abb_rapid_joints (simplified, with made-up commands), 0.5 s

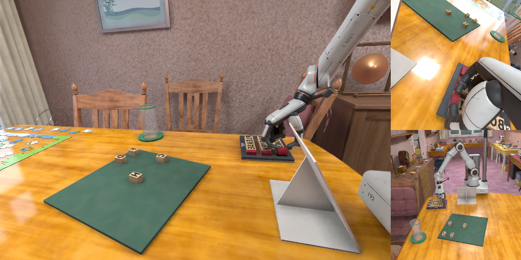R joints 71 22 121 34 53 -120, 311 -352 38, -11 17 -98, 99 3 -11, 15, tips 25 40 155, 25 90 157, 9 63 89, -14 60 80, -31 60 72. Torso joints 578. Base. Camera 471 361 376, 23 -91 -35, -97 -23 -4
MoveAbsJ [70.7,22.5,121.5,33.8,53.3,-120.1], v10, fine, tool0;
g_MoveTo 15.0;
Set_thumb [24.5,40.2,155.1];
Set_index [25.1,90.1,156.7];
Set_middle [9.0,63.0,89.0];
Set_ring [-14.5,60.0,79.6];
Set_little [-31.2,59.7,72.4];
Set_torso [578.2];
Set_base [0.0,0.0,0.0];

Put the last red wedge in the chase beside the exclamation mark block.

MoveAbsJ [70.5,23.2,121.3,34.6,52.6,-120.5], v20, fine, tool0;
g_MoveTo 0.0;
Set_thumb [25.6,56.2,148.2];
Set_index [28.0,74.3,149.4];
Set_middle [9.0,63.0,88.9];
Set_ring [-14.8,60.4,79.5];
Set_little [-30.6,59.6,72.2];
Set_base [0.1,0.0,0.0];
